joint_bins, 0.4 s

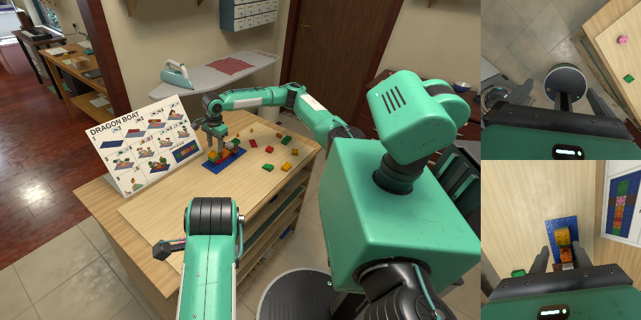R joints 82 73 -78 105 89 -95 -25, 531 -449 122, 0 0 -100, 84 -54 0, 49. L joints 101 48 -76 128 -70 103 -91, 413 176 253, 0 0 -100, 10 -99 0, 110. Torso joints 555. Base. Camera 354 414 792, 6 -76 -65, -99 -10 3

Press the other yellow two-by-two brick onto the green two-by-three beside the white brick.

120 171 133 164 136 134 99 115 128 128 128 128 128 128 128 255 128 128 128 128
